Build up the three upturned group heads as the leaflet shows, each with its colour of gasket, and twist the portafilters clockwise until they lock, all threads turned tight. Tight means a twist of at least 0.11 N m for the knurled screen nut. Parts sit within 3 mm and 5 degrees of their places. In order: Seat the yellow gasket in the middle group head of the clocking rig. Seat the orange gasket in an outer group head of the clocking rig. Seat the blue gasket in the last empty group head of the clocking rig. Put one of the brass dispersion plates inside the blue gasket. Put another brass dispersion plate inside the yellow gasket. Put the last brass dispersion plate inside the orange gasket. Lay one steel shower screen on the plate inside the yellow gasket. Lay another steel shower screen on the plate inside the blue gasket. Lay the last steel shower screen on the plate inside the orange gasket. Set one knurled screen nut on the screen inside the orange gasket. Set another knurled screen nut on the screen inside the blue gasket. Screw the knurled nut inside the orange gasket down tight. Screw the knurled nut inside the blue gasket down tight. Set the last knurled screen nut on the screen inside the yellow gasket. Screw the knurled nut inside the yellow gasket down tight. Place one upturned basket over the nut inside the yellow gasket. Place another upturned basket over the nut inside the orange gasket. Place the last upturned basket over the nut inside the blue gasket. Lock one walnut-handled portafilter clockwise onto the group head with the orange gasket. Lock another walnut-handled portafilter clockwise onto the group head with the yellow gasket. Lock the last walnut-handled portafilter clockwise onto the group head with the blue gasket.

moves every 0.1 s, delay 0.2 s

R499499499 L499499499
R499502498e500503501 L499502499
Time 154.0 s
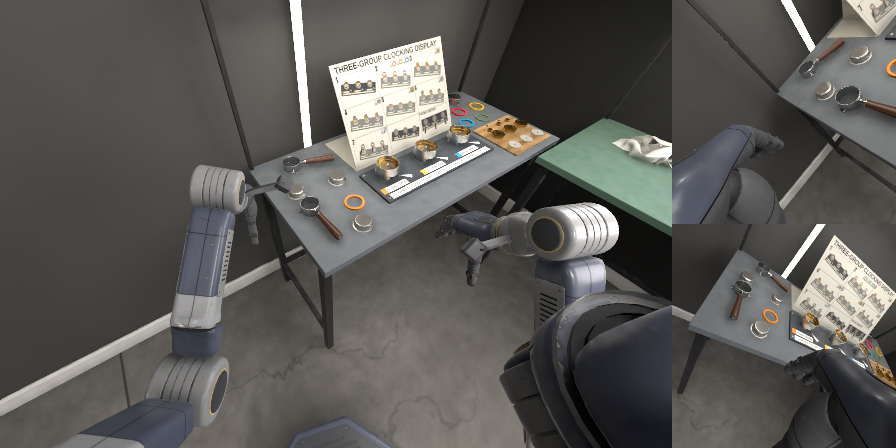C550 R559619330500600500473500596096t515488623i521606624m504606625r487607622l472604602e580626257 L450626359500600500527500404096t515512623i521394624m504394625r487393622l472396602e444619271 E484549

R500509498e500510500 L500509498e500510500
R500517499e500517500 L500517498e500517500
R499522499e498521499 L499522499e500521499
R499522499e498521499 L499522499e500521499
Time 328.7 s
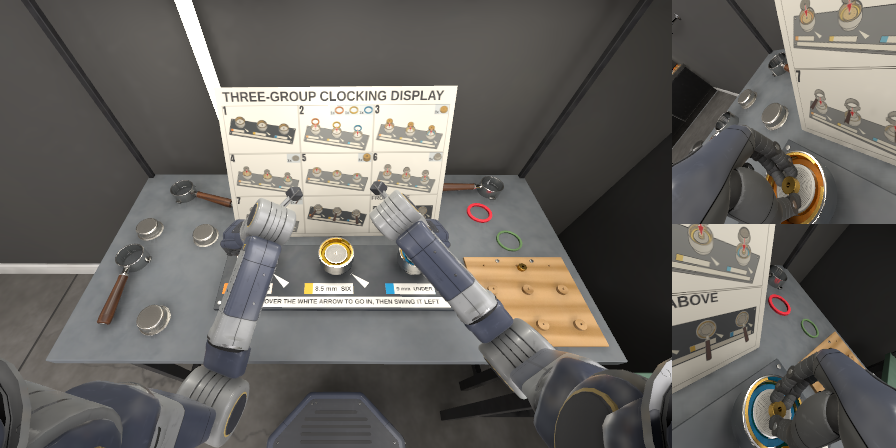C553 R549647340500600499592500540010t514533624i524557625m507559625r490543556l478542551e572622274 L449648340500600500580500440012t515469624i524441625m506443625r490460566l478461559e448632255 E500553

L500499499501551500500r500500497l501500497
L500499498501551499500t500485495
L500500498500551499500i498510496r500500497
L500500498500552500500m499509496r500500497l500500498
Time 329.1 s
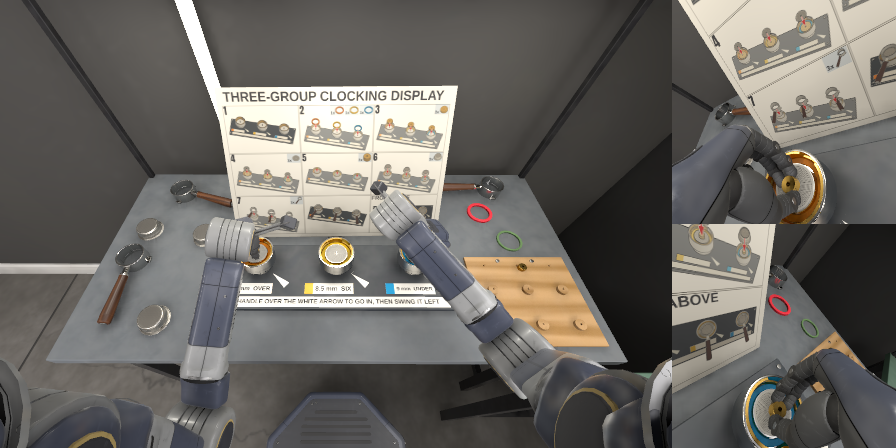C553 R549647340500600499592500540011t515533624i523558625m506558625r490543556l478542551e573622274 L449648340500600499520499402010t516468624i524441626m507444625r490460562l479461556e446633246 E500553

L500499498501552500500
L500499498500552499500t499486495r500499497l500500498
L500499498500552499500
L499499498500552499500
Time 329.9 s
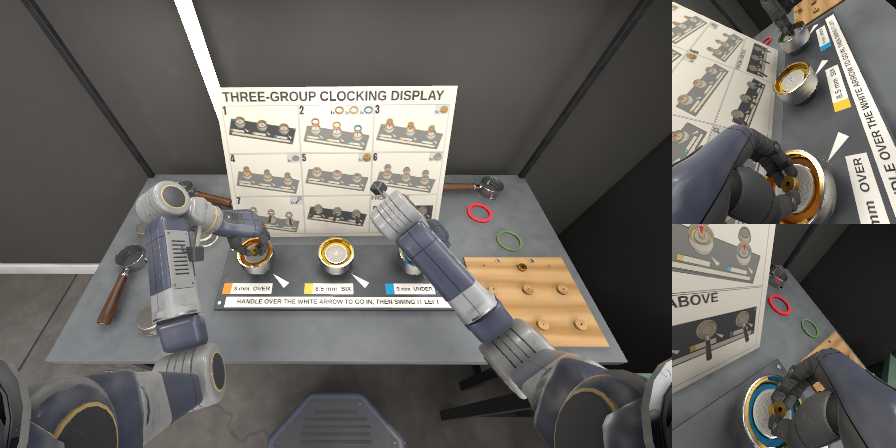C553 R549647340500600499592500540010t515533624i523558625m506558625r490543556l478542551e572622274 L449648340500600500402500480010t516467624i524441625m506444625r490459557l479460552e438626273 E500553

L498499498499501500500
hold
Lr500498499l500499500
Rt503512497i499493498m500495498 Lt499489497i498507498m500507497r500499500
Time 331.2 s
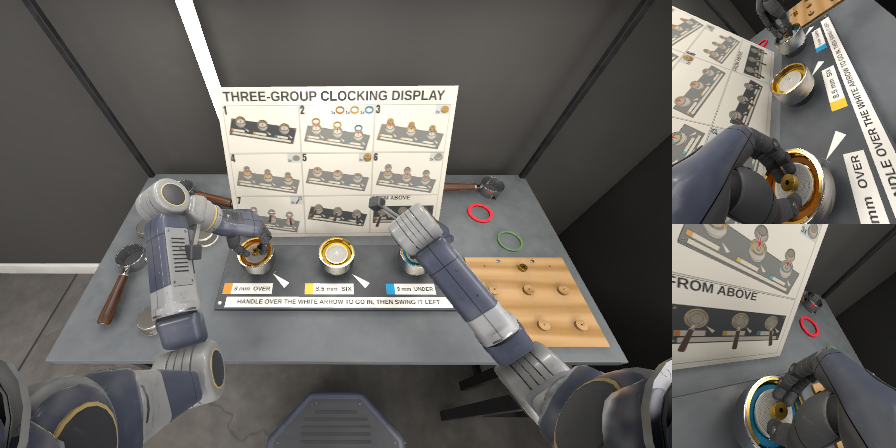C553 R549648340500600498557501582024t514526624i523564625m506566625r490542557l478541552e580625259 L449648340500600499414499449023t516473624i524434625m506435625r490459558l478460553e442630262 E500553

R500500499500451500500r500500502l500500502 L500500500501456500500m500501500r500500504l500501504
R501499499500451500500r500500502e540476496 L500500499501456500500r500500502l500500502
R501499499500451501500r500500502l501500502 L501499499500457500500i500501500r500500502l500500502
R501500499500451501500r500500502 L501499499500457500500r500500502
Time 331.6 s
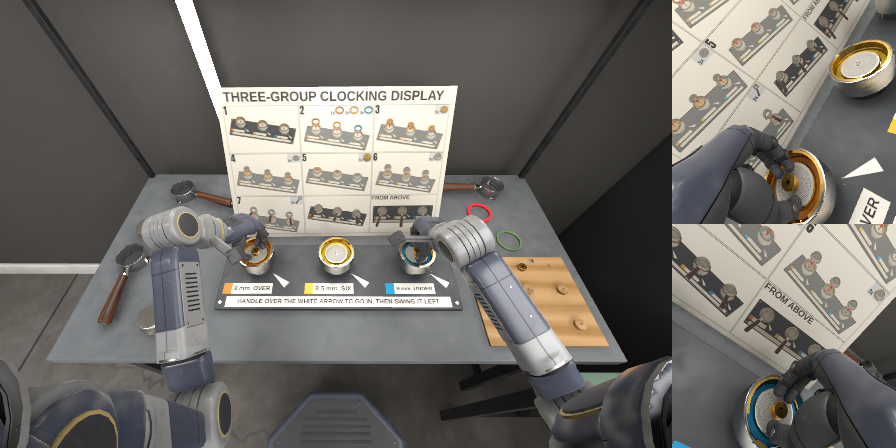C553 R549648340501600499486501599026t514527624i523567625m506567625r490541562l478540556e594619251 L449648340501600499464500407026t515474624i524432625m506432625r490460564l478461558e446633249 E500553

R501499500500451501500r500500502l500500502 L500500499500457500500
R501498500500451501500r500500502l500500502 L500500500500456500500
R500498500500451501500t501504500i500497500m500496500r500500502 L500500500500456500500t500497500i500503500m501503500
R499499501499450501500t501505500i500496500m500495500 L499500499500454500500t500496500i500504500m501504500
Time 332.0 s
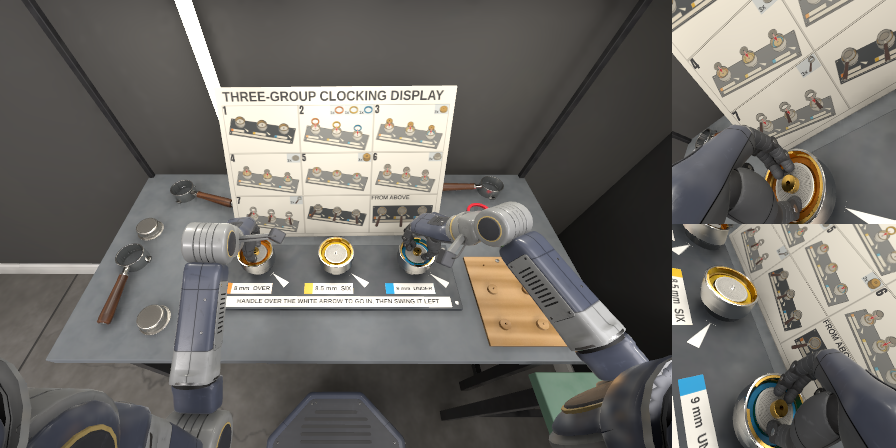C553 R549648340502600500422501563026t514527624i523567625m506567625r490541564l478540558e606606260 L449648340501600500528499404026t515474624i524433625m506433625r490460566l478461560e446633247 E500553

R499498500500452501500i500496500 L499500499499453500500
R498498500500463501500t500504500i500496500m500495500 L499499500499463501500t500496500i500504500m500504500
R499499499500476500500t500504500i500496500m500495500 L499499499500476501500i500504500m500504500
R499499498500487500500t500499500i500496500m500495500 L499499498500486500500t500501500m500504500
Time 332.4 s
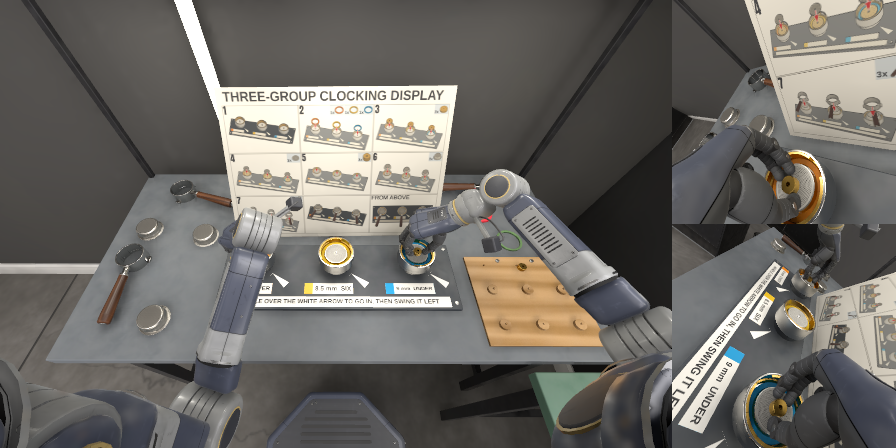C553 R549647340500600500400500496017t515531624i523563625m506562625r490541566l478540559e605598276 L449648340501600501582500443019t515470624i524437625m507436625r490460566l478461560e450631258 E500553

R499499498500494500500t500499500i501500500m500498500 L499500498499493499500i500504500m500504500
R499499499500499499500t500507498i500497499m500498498 L499500499499499500500i500504500m500504500
R500499499500505499500t501515495i499495498m500496497r500500497l501500498e503498498 L500500499500505500500i500499500m500505500
R500499499500517500500t501514496 L500500499500517500500t501496499i499501499m499501499
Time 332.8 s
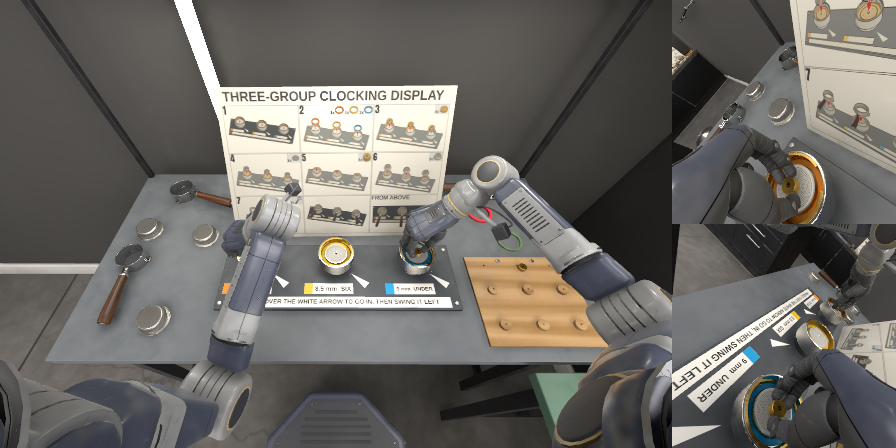C553 R549647340500600500402500478015t515530625i524561626m506559626r490541566l478540559e603597279 L449648340500600500591500460016t514471624i524440625m507441625r490460566l478461560e451630261 E500553

R500499498500529500500r500500497l501500497 L500500499500530500500t501489498i499504499m499503498r500500498l501500498
R500499498501540500500i499494498m500495498r500500497e507515465 L500500498500538499500t502484496i499507498m499505497r500500497
R499499498501547500500t502512496m500494498l500500498 L500499498500543499500t501488497l501499497
R499499499500549500500t503514496i499493498r500500497l500500498 L499499499500545500500i499508497r500500497
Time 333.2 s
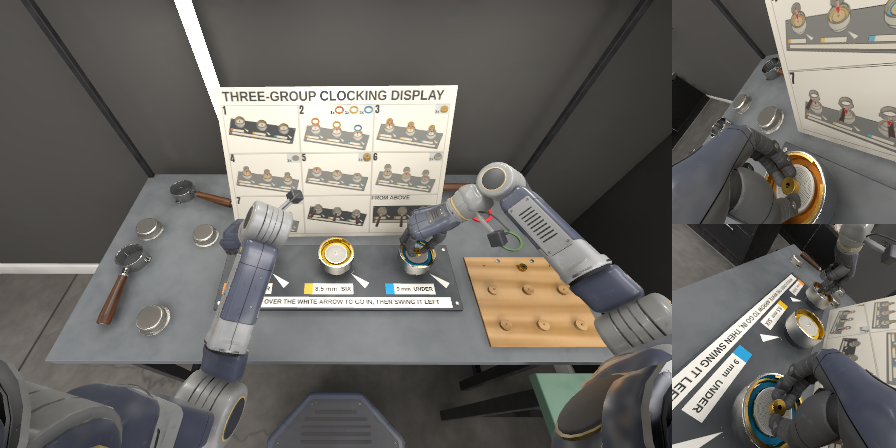C553 R549648340501600500401501510012t514534624i524561625m506559625r490541563l479540557e606601268 L449648340500600500573500432012t515469624i524440625m506442625r490460565l479461559e448632253 E500553

R499499499500550500500t503516495i498492498m500492497r500500497l500500498 L499499499501545500500t499488496i498509497m500507497r500500497l501500498
R498499499500550500500l500501498 L499499499501544500500t499487496l500500498
R498499499500550500500i498492497r500501497l500501498 L499499499501544500500r500500497l500500498
R498499499500550499500m499493497l500501498 L499499499500545499500l500500498
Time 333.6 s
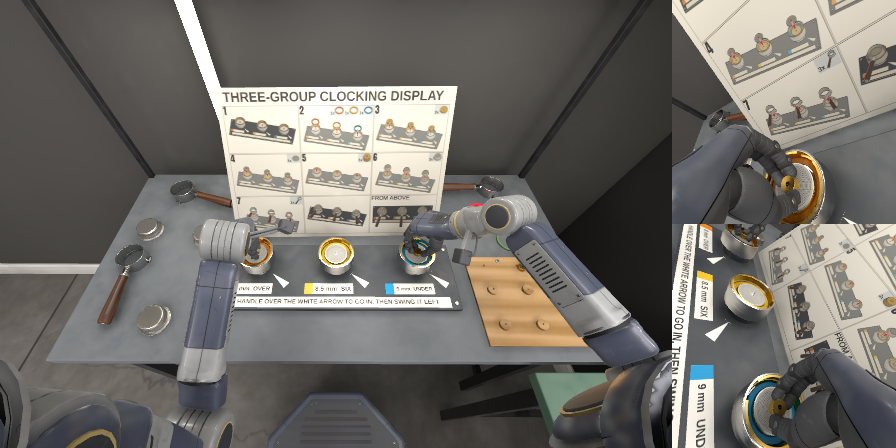C553 R549648340501600499434501575011t515534624i524561625m507559625r490540559l479540554e603610254 L449648340500600499515499401010t516467624i524441625m506443625r490460562l479460556e446633246 E500553

R498499500501550499500 L499499499500545499500
R498499500501550499500 L499499499500545499500t498488496r500499497l500499498
R499499500500550499500t504517494m500494497r499501499l500501499e466516521 L499499499500545500500
R499499500500550499500 L499499499500545500500
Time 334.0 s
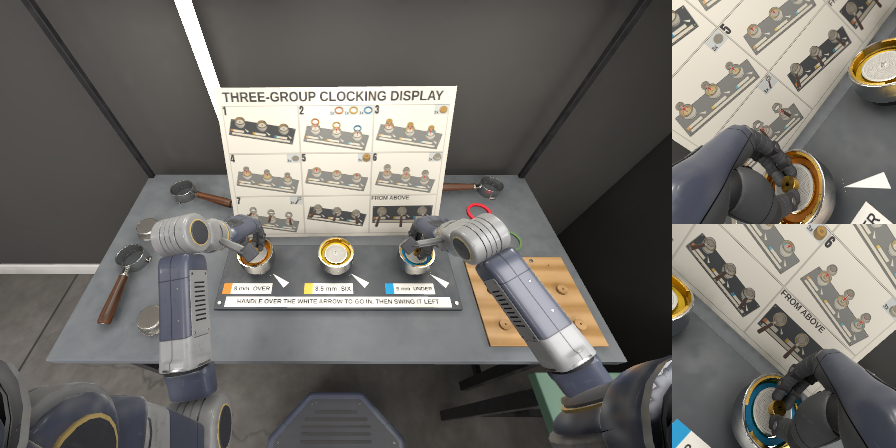C553 R549648340500600499504501600011t514533624i523560625m506558625r490541557l478541552e587623253 L449648340500600500449500414010t516467624i524441625m506442625r490460559l479460554e444632255 E500553

R499499500500550499500e477500539 L499499499500545500500r499499499l500499498
R499499500500550499500 L499499499500545500500
R499498500500547499500 L499499499499542500500
R499498500500529499500 L499499499499526500500r500498499
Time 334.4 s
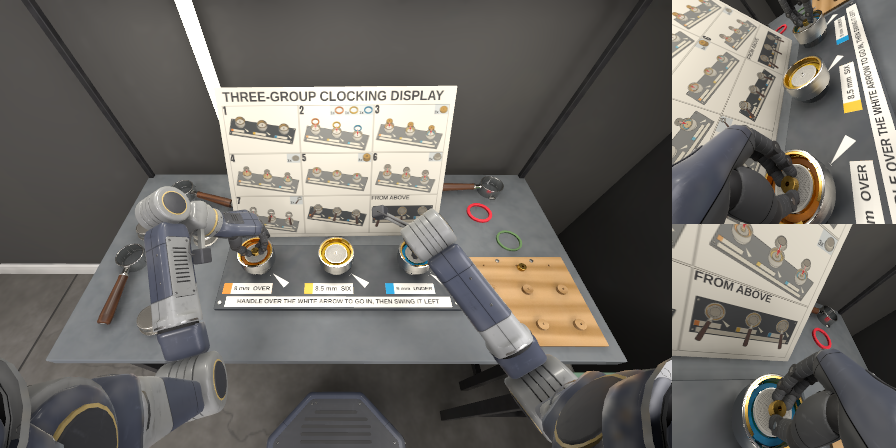C553 R549648340499600499572502570011t514532624i523560625m506558625r490542556l478542551e576624267 L449648340500600500406500466010t515467624i524441625m506442625r490458557l478458551e439627270 E500553

R499498500500510499500 L499499498500509500500
hold
hold
Rt503513496i500495499m500495498r500501500 L499499499500498500500t499491497i499507498m500505498
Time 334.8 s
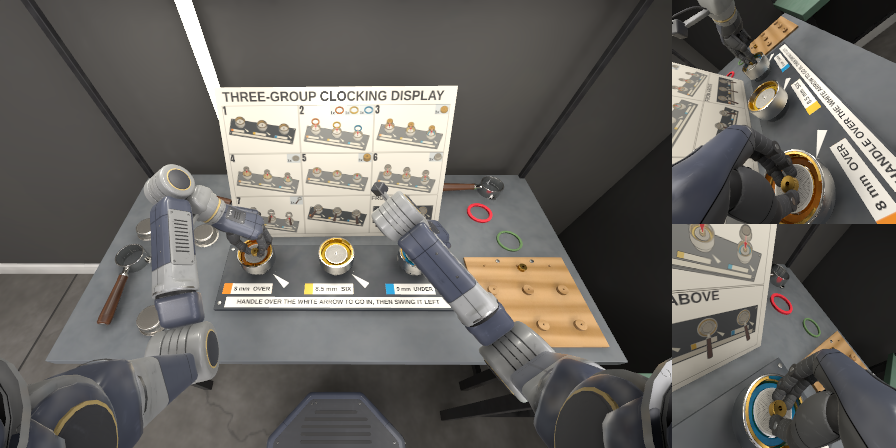C553 R549648339499600499592501540011t514533624i523560625m506558625r490542556l478542551e572623273 L449648340500600500400500498010t515467624i524441625m506442625r490457556l478458551e437625275 E500553

R500498501500497500500t501504499i500498499m500498499 L499499499500496500500t500497499i500502499m500502499
R500498501501491500500t500499500i500501500m500501500r500499500e507499497 L499499499500491501500t500501500i500499500m500499500
R499499501501484500500t500498500i499502500m500502500r500499500 L499499499500484501500t500502500i500498500m500498500
R500499500500470499500t500498500i500504500m500503500 L499499499500472500500t500503500i499497500m500497500
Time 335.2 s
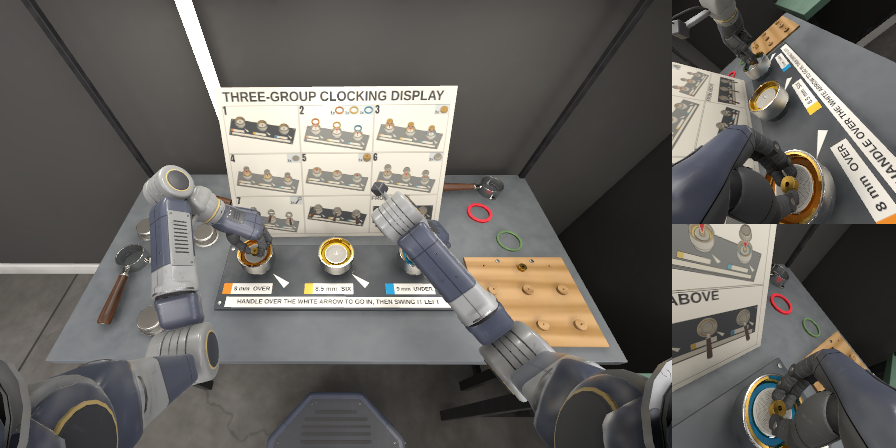C553 R549648340499600499590501543013t514532624i524560625m506559625r490543556l478542551e574623272 L449648340500600500400500494012t514468624i524440626m506441625r490457556l478458551e438625274 E500553

R500500499499457499500t500497500i500505500m500504500e519505466 L500500499500462500500t500505500i499496499m500497499
R500500498500451500500t501496500m500507500r500500503l501498502 L500500498500457500500i499494499m500493499r500502503l500502504
R500499498500451501500m500505500r500499504l500499503e523499465 L500500498500456500500i500495500r500501503l500501503
R500499498500451500500t501498500i500502500r500499508l501498506 L501499499500457500500t501501501i500497501m500496501r500502506l501502506
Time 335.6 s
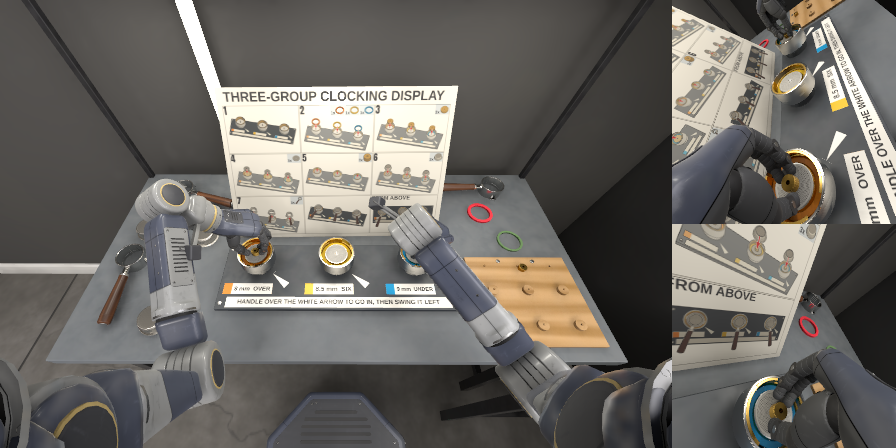C553 R549648340500600499558501582020t514528624i523565625m506563625r490542556l478542551e581625258 L449648340500600499414500450020t514471624i523436625m506437625r490457556l478458551e442630262 E500553

R500500499500450500500r500499506e536483485 L501499500500457500500r500501503l501501503
R500500499500450501500l500500503 L500500500500457500500i500501500l500500502
R501500499500451501500r500500502l500500502 L500500499500457500500r500502503l500500502
R501500499500451501500r500500502l500500502 L500500499500456500500
